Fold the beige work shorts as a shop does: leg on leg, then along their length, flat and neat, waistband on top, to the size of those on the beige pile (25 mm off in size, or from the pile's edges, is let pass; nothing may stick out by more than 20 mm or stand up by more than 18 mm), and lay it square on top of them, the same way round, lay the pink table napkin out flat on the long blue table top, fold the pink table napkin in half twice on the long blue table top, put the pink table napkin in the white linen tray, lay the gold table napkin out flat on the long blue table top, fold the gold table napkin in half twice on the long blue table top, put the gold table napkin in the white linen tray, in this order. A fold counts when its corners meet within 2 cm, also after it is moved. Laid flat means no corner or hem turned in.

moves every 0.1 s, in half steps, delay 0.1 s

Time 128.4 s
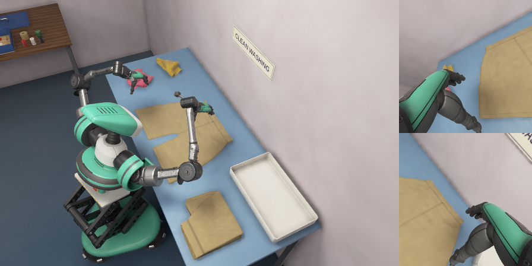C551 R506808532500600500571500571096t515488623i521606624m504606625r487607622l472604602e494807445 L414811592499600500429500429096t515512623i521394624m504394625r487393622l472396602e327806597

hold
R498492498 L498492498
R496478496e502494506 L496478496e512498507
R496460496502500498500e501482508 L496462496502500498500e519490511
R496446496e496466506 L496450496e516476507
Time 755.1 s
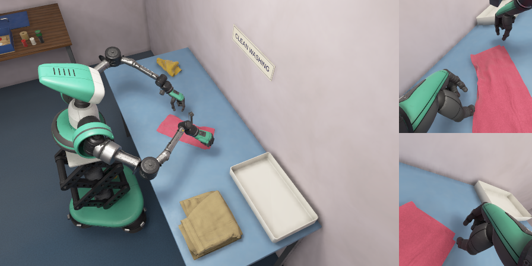C551 R518863530515598509598486485018t515524624i515569626m506544574r490541566l478539559e442819455 L471855591498598478400500507020t515478625i515428626m507456574r490459566l479461560e372787637

R506480538494466500500t500498500i500502500 L484500503506470502500t500501500i500499500
R509482542494464502500 L484498505506470502500
R511482543494464502500t500498500i500502500e512484525 L486498503506470502500
R509484546494466500500 L486500503506470502500t500501500i500499500
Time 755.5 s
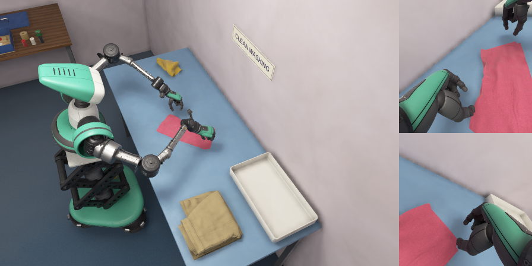C551 R519859538511599507598488514021t515522624i515571626m506544574r490541566l478539559e444817458 L468855592502599483402499482022t515479625i515427626m507456574r490459566l479461560e371782636

R511484543494466500500t500498500i500502500 L486500503506468502500e507484490
R509488542494466500500 L486498503506468502500t500501500e511482485
R509492540494466500500 L486498505506470502500e511484485
R508496538492468499500i500501500 L486500505504468502500e511490487
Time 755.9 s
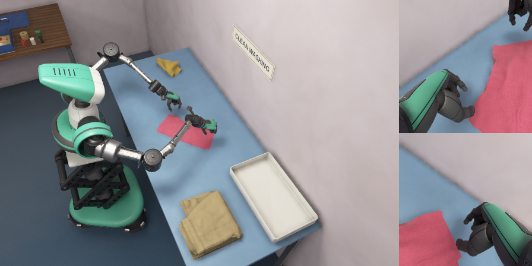C551 R522856547508599505592490539024t515520624i515573626m506544574r490541566l478539559e446814465 L465855593505599488408500460023t515480625i515427626m507456574r490459566l479461560e373778634

R508500536490468497500 L488502505504468504500e513490485
R508504536490468497500 L488504507504466506500
R508508536490468495500 L486506507504466506500
R508508536490468495500 L486508507504466506500
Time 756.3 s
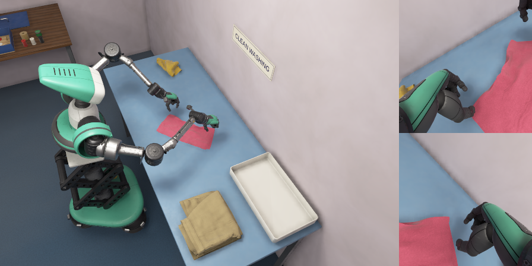C551 R523856554509600501581492558025t515520624i515574626m506544574r490541566l478539559e447813473 L463856594505600492418500442023t515480625i515427626m507456574r490459566l479461560e376776631

R508514534488468495500 L486512505504466506500
R508518534488468495500 L488514507504466506500
R508520532490468493500 L490516507504466504500
R508522528490470495500 L490516507504470504500e523502478
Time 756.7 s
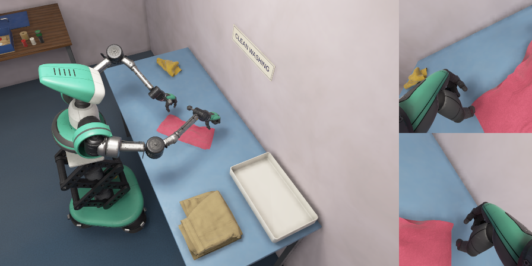C551 R526859562513599494563496577025t515520624i515574626m506544574r490541566l478539559e447813484 L460858596502600497438499421023t515480625i515427626m507456574r490459566l479461560e380777627

R508522524492476495500 L492512507504474504500
R505516518494482496500 L494508504502480504500
R503510512496486496500 L494508502502486502500
R500504506 L496504502500492502500
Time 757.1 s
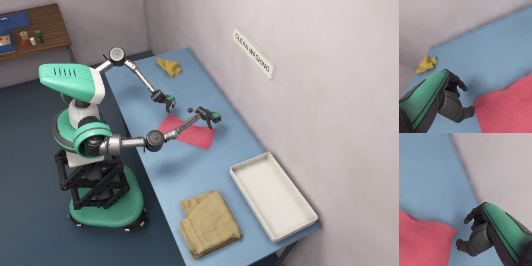C551 R527864567517598491548500588025t515520624i515574626m506544574r490541566l478539559e446813495 L458861598500600499454500411023t515480625i515427626m507456574r490459566l479461560e384778623

R500502502
L500498500500500500500
hold
hold
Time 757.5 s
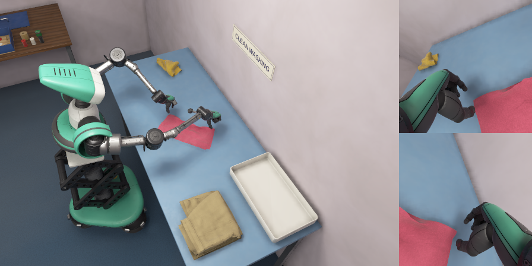C551 R528865568519598491545500589025t515520624i515574626m506544574r490541566l478539559e445813497 L457862598500600500458499409023t515480625i515427626m507456574r490459566l479461560e384779622

R500502500498500500500 L500504500
R500508500 L500512502
R500514502498500498500 L502520504500502500500
R500520504 L502526506
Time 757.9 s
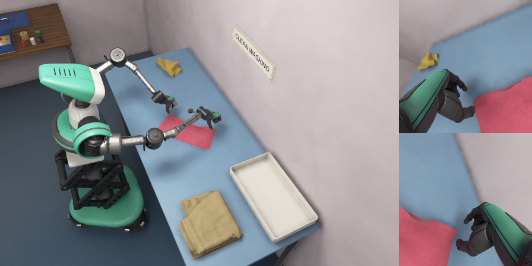C551 R528865567518598490545501589025t515520624i515574626m506544574r490541566l478539559e445813498 L458863598500600500458500409023t515480625i515427626m507456574r490459566l479461560e384779622

R500526504498500498500 L501532508500504500500
R500528504 L501536510
R498526504498500498500 L503534508498502500500
R498522504 L502530506498502500500e506514498
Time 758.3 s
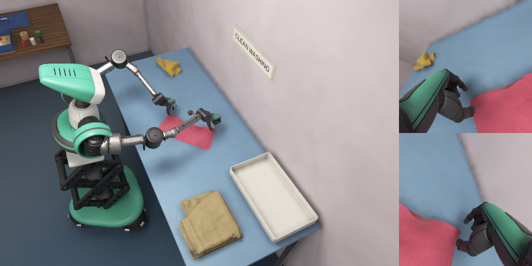C551 R528870568520597489545501589025t515520624i515574626m506544574r490541566l478539559e444815500 L458868600500600500456500410023t515480625i515427626m507456574r490459566l479461560e385783623

R500518500500502498500 L500522506e504508498
R500510502500500498500 L498514504500502500500e502502498
R500506500 L498508500e502506500
Le500502500
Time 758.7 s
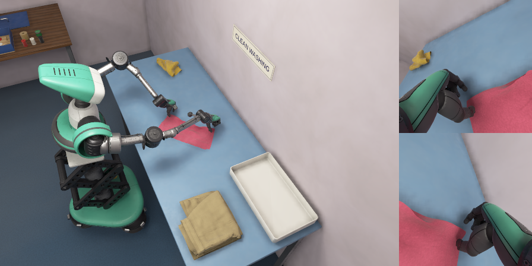C551 R528874569521597488546501589025t515520624i515574626m506544574r490541566l478539559e443816502 L458875601499600499455498411023t515480625i515427626m507456574r490459566l479461560e386785623

L500500500
hold
hold
L500500500
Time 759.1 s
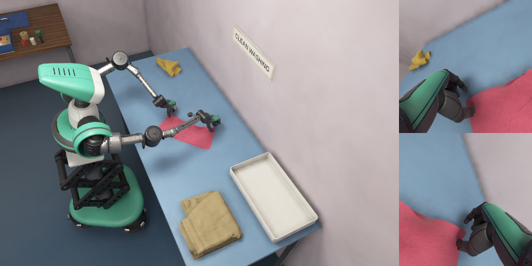C551 R528875569521597488545501589025t515520624i515574626m506544574r490541566l478539559e442815503 L458875601499600499454499411023t515480625i515427626m507456574r490459566l479461560e386785623

R500502500 L500502500
R500504498 L500504500
R500506498 L500504500
R502504500 L500506500
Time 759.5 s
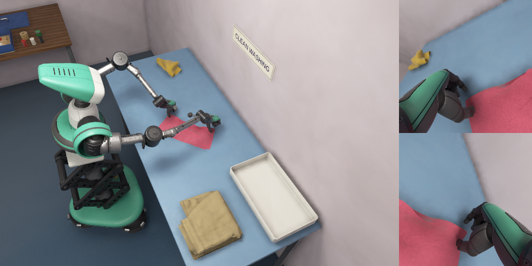C551 R528875569521597488545501589025t515520624i515574626m506544574r490541566l478539559e442816503 L458875601499600499454499411023t515480625i515427626m507456574r490459566l479461560e386786623

R500504500 L498506500
R500502500 L498504500
Li500499499
Lt500501500
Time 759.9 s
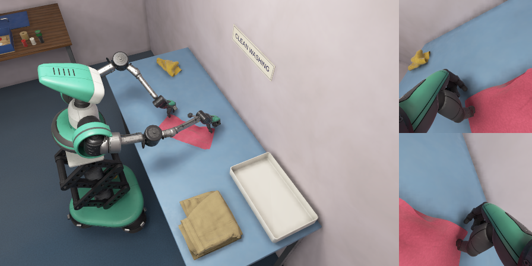C551 R528876569521597488545501589025t515520624i515575626m506544574r490541566l478539559e442816504 L458876601500600499454499411023t515480625i515427626m507456574r490459566l479461560e386786623

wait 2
Rt501501500i500498500 L498504500t500499500
R502504500t501506499i501493499m500500499r500500499l501500499 Lt500494499i500505500m500500499r500500499l500500499
Rt501511498i501488498m500500497r500500497l501500498 L500506500t500497500i500503500m499500500r500501500l500499500
R500504498t501518496i502482495l501500497 Lt500494499i500504500m500500499r499500500
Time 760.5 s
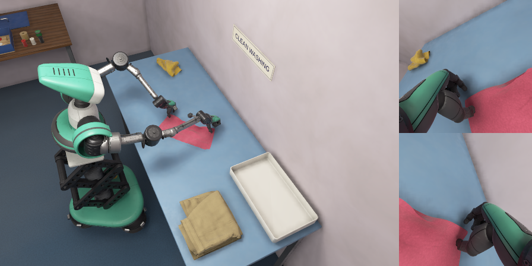C551 R528876569521597488545501589023t515521624i515573625m506544574r490541566l478539559e441815505 L458876601500600499454499411023t515479624i515427625m507456574r490460566l479461559e386786623

Rt501516497i502484496m500500497r500500497 Lt501487498i501511498m500500497r500500498l500499498
R500504500t499492502i498508502m500500502r500500502l500500502 Lt502482496i502515496r500500497
Rt499488504i498512504m500499503r500500502l500499502 Lt501488497i501512497m500500497r500500497l501500497
R500504500t499485504i498513504l500500502 Lt500509502i499493502m500500502r500500502l500500501
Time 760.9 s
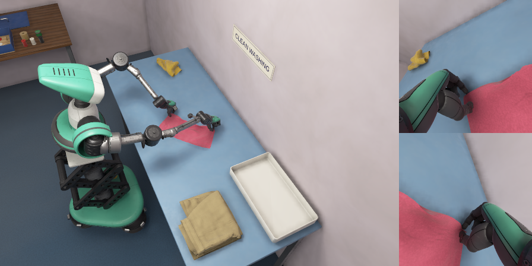C551 R528877568521597488545501589000t516536621i517558622m507544571r490540563l479540557e441816505 L459876601500600499454499411005t515467622i516437623m506457571r490460564l479460558e386786623

Ri499507502r500500501l500500501 L498502500t499510503i499491503m500500504l500501503
Rm500500501r500500501 L500504500t499511503i499493503m500500502r500500502l500501502
R502508500t501499500i499503501 L500508500t499503501i499497501m500500501r500500501l500500501
Rt501501500 Lt500497500i500502500r500500499
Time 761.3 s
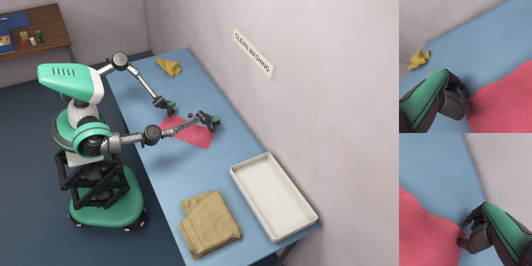C551 R528876568521597488545501589017t514523625i515566625m507543574r490540566l478539559e441815505 L458876601500600499454499411010t515470623i516435625m506457574r490460566l479461559e386786623

Rt501503499i499501500 L500508500t501491498i501507498m500500497r500500497l500500498
R502506500t502510498i501495499m500500499r500500499 Lt502486497i502512497l501500497
Rt502517496i502488496m500500497r500500497l501500498 L500506500t502487496i502513496m500500497r500500497
Rt502521494i503482494 Lt501492498i501507498m500500497r500500497l501499497
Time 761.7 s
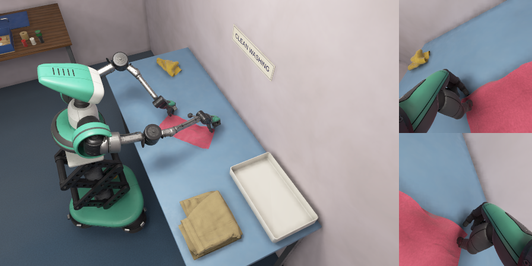C551 R528876569521597488545501589014t515526624i515566625m507543574r490540566l478539559e441815506 L458877601500600499454499411000t515464622i517441623m507457571r490460563l479461558e386787623

Rt501517495i502484495m500500497r500500497l501501497 L500504502t499512503i498491503m500500502r500500502l500500502
R498502500t501504499i501496499m500500497r500500497 Lt499515504i497489504r500500502l500501503
R498504500t501502500i500498500m500500497l501500498 Lt499516504i497488504m500500502l500501503
Rt501500501i500500501m500500497r500500497l500500498 L498508500t499513502i497489502m500500502r500500502l500500502
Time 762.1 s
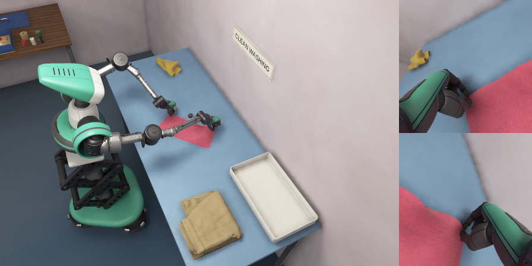C551 R528877568521597488545501589000t515540621i517555622m507543570r490540562l479540556e441816506 L459876601500600499454499411001t515465623i516441624m507457571r490460563l479461558e386787623

R502506500t500498501i499502501m500500497l500500498 Lt500509501i498491501m500500502
Rt500497501i499503501m500500497r500501497l500500498 L498508500i498492501r500500502
Rt500497501i499503501m500501498r500501499l500501499
Rt500496502i499504502m500501500r500501500l500500501 Lt500502501
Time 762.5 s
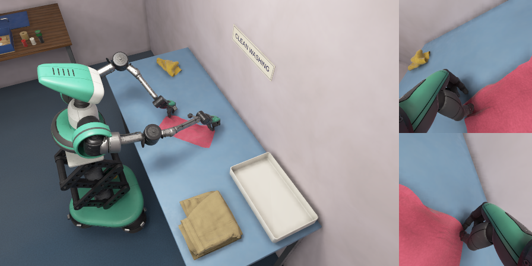C551 R528877568521597488545501589000t515539622i517555623m507543567r490540559l479540554e441815506 L458876601500600499454499411014t515475625i515435626m507457574r490460565l479461560e386786623

Rm500500502 Lt501498500i499500500
Rt500496502i499505502r500500502l501499502 L500506502t501492498i501507498r500500499l500500499
Rt501494501i499506502m499501504r500498503l501498503 Lt501486496i502514496m500500497r500500497l500500497
Ri499507502m499500504r500499506l501498503 L500506502t502481495i503519494l501500497
Rt501493501i499508502m499501504 Lt502482495i503517494m500500497r500500497
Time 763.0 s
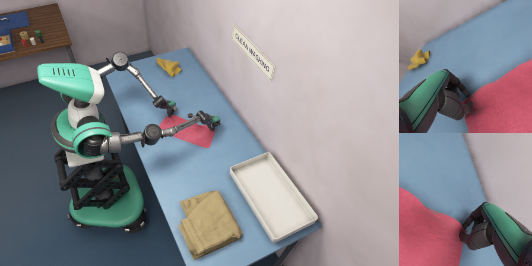C551 R528876569521597488545501589000t514537623i516556624m507544568r490540561l479539555e441815506 L458876601500600499454499411006t515470623i516440624m507457573r490460565l478461559e386787623

R500506498t501494501i499509502m500500502l500500502 L500504500t501490497i501508497m500500497r500500497l501499497
Rt501495501i498510502m500500502 Lt500497499i500503499m500500497
Rt501496501i498509502r500500501 Lt500499500i500501500m500500497r500500497
Ri499508502l500501501 L502506500t500501501i500499501m500500497r500500497l500500498
